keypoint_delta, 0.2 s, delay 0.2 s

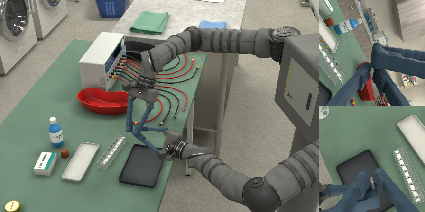R -107 966 1160, -28 87 -42, -83 0 56, 12. L -89 990 1179, -83 0 56, 28 -87 41, 5. Camera 1130, -1 60 80, 100 2 0

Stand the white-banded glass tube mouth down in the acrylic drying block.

R500500500500500500500500500 L496509494506505510493496491
